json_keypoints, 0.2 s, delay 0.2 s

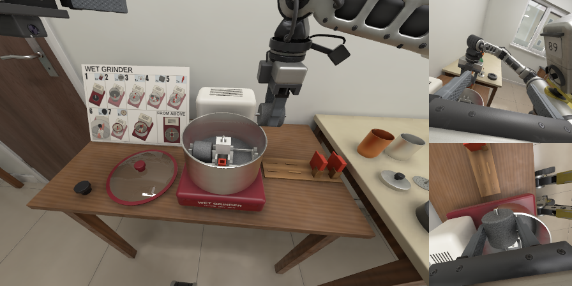R 461 -105 245, 0 0 -100, -100 1 0, 55. L 344 163 451, -4 -100 -7, -99 3 12, 110. Base. Head 4 42. Camera 123 6 447, 74 5 -67, 7 -100 0
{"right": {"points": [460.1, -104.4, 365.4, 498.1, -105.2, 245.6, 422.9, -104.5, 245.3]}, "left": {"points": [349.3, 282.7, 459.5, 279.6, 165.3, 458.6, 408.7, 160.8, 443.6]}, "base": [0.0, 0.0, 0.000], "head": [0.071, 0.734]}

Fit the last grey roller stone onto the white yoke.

{"right": {"points": [447.2, -54.6, 320.3, 480.4, -54.8, 200.4, 415.2, -54.2, 200.1]}, "left": {"points": [349.1, 282.8, 459.8, 279.5, 165.4, 458.9, 408.5, 161.0, 443.8]}}
